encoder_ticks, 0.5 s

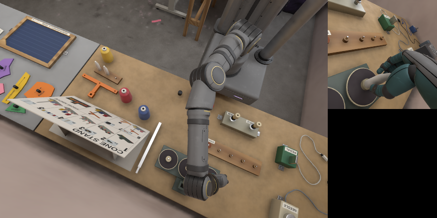R joints 21 79 61 50 -25 80 -100, 553 114 81, 0 1 -100, -40 92 0, 24, tips 13 21 104, 18 58 105, 3 58 105. Torso joints 574. Base. Camera 620 -101 761, -35 -10 -93, -40 91 5
2291,2950,2744,2613,1769,2955,910,24,13,21,104,18,58,105,3,58,105,574,0,0,2048

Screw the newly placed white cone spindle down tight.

2286,2953,2744,2602,1769,2959,907,13,13,26,104,18,49,105,3,51,105,574,0,0,2048
